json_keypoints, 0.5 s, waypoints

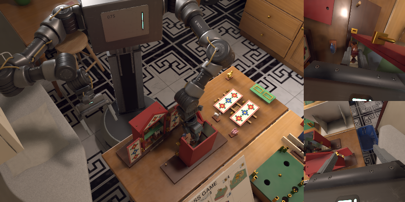R 542 -205 341, 67 24 -71, 34 -94 0, 110. L 581 214 93, 23 21 -95, 89 34 29, 20. Base. Camera 1151 -151 1314, -56 15 -82, 27 96 -1
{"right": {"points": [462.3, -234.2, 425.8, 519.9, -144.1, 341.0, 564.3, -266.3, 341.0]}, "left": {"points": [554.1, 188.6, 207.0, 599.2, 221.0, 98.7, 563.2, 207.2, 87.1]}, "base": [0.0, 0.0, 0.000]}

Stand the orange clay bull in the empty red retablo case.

{"right": {"points": [462.2, -234.3, 425.6, 519.8, -144.2, 340.9, 564.2, -266.3, 340.8]}, "left": {"points": [563.4, 189.9, 187.7, 610.5, 228.8, 83.0, 580.3, 217.9, 71.0]}}
